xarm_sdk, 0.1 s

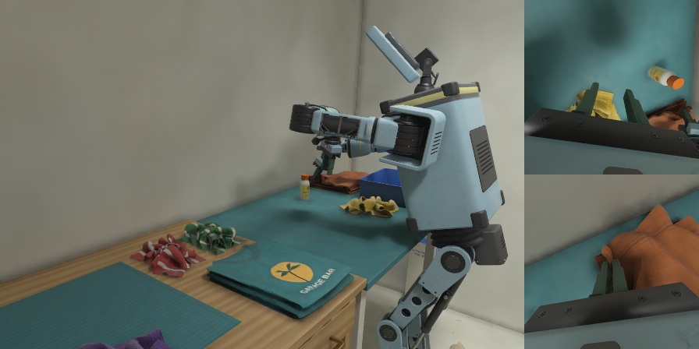R 705 -343 855, 50 -1 -87, -14 -99 -7, 6. L 443 5 995, 14 -5 -99, 80 -58 15, 46. Base. Camera -391 1504 1381, 60 -76 -24, -78 -62 2
right.set_servo_cartesian([705.5, -342.5, 855.5, -175.2, -29.3, -10.6])
right.set_gripper_position(48)
left.set_servo_cartesian([443.4, 5.0, 994.6, 171.5, -2.4, 54.5])
left.set_gripper_position(354)
base.move(0.0, 0.0, 0.0)

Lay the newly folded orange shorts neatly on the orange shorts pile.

right.set_servo_cartesian([702.4, -346.5, 850.2, -174.8, -29.0, -11.5])
right.set_gripper_position(51)
left.set_servo_cartesian([443.7, 5.1, 994.4, 171.5, -2.4, 54.5])
